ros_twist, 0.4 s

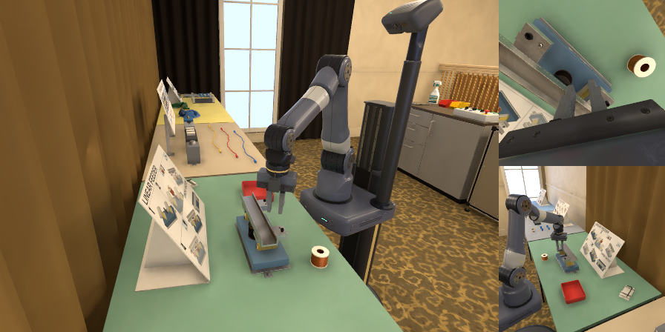R 462 155 139, 0 0 -100, -71 71 -1, 24. Base. Camera 900 779 586, -45 -81 -38, -88 48 2

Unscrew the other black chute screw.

twist: {linear: {x: -0.022, y: -0.079, z: -0.004}, angular: {x: 0.02, y: 0.00, z: -2.08}}
gripper: {position: 0.024}
cmd_vel: {linear: {x: 0.000, y: 0.000}, angular: {z: 0.000}}
